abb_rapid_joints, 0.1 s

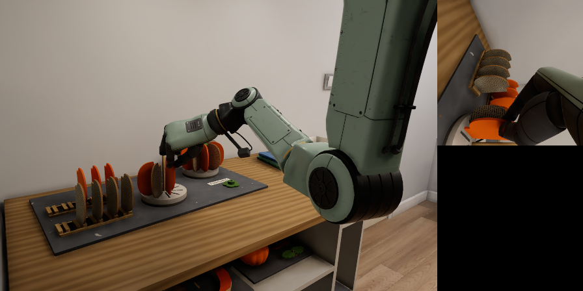R joints 17 -3 112 49 -73 -104, 584 16 145, 67 -3 -74, 22 96 17, 0, tips 20 43 149, 22 62 150, 8 53 80, -13 50 71. Torso joints 729. Base. Camera -109 386 386, 77 -59 -24, -60 -80 2
MoveAbsJ [16.7,-3.0,111.6,49.4,-72.7,-104.0], vmax, fine, tool0;
g_MoveTo 0.0;
Set_thumb [19.8,43.5,149.2];
Set_index [22.4,61.7,150.1];
Set_middle [8.3,53.3,80.1];
Set_ring [-13.3,50.0,71.5];
Set_torso [728.6];
Set_base [0.0,0.0,0.0];

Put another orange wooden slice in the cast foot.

MoveAbsJ [16.1,-3.0,111.6,48.3,-72.0,-103.6], vmax, fine, tool0;
Set_thumb [20.8,51.3,147.1];
Set_index [22.5,61.6,149.0];
Set_middle [8.3,53.4,80.1];
Set_ring [-13.3,49.2,72.1];
